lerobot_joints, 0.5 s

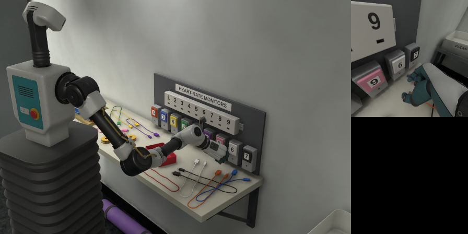R joints 3 39 86 2 -57 100, 485 -556 934, 53 9 -84, 17 -99 0, 20, tips 15 21 125, 16 69 126, 6 44 75, -10 40 66, -21 39 60. Torso joints 445. Base. Camera -957 -1168 1829, 79 47 -41, 52 -86 1
{"j1.pos": 2.8, "j2.pos": 38.6, "j3.pos": 86.1, "j4.pos": 1.8, "j5.pos": -56.8, "j6.pos": 100.4, "grip.pos": 21, "thumb_x.pos": 15.1, "thumb_y.pos": 21.2, "thumb_z.pos": 124.7, "index_x.pos": 15.6, "index_y.pos": 69.2, "index_z.pos": 125.6, "middle_x.pos": 6.0, "middle_y.pos": 43.6, "middle_z.pos": 74.5, "ring_x.pos": -9.7, "ring_y.pos": 40.3, "ring_z.pos": 66.4, "little_x.pos": -21.1, "little_y.pos": 38.9, "little_z.pos": 60.0, "t1.pos": 444.6, "forward.pos": 0.0, "left.pos": 0.0, "turn_left.pos": 0.0}

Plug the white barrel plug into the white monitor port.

{"j1.pos": 2.6, "j2.pos": 36.2, "j3.pos": 87.2, "j4.pos": -0.6, "j5.pos": -57.5, "j6.pos": 100.2, "grip.pos": 9, "thumb_x.pos": 15.3, "thumb_y.pos": 26.8, "thumb_z.pos": 124.8, "index_x.pos": 15.7, "index_y.pos": 66.5, "index_z.pos": 125.7, "middle_x.pos": 6.1, "middle_y.pos": 43.6, "middle_z.pos": 74.7, "ring_x.pos": -9.7, "ring_y.pos": 40.3, "ring_z.pos": 66.7, "little_x.pos": -21.2, "little_y.pos": 38.9, "little_z.pos": 60.3, "t1.pos": 444.6, "forward.pos": 0.1, "left.pos": 0.1, "turn_left.pos": 0.0}
